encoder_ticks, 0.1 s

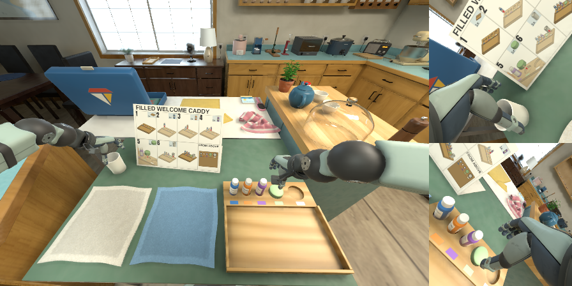R joints 157 46 44 137 59 3 -9, 425 -212 960, 0 -2 -100, 100 2 0, 66, tips 13 0 105, 18 79 106, 4 79 105, -11 79 102. L joints 141 58 30 82 40 -20 -73, 560 429 926, -2 0 -100, -98 21 2, 81, tips 13 10 103, 17 -86 105, 3 -90 105, -11 -90 103. Torso joints 634. Base. Head 0 42. Camera 137 1 1374, 74 0 -67, 0 -100 0
3829,2570,2544,3608,2718,2081,1940,66,13,0,105,18,79,106,4,79,105,-11,79,102,3649,2707,2385,2986,2505,1819,1219,81,13,10,103,17,-86,105,3,-90,105,-11,-90,103,634,0,0,2048,2048,2526

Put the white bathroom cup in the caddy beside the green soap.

3830,2570,2544,3608,2718,2080,1940,66,13,0,105,18,79,106,4,79,105,-11,79,102,3610,2687,2377,2899,2481,1793,1218,81,13,10,103,18,-89,104,3,-89,105,-11,-89,103,634,0,0,2048,2049,2526
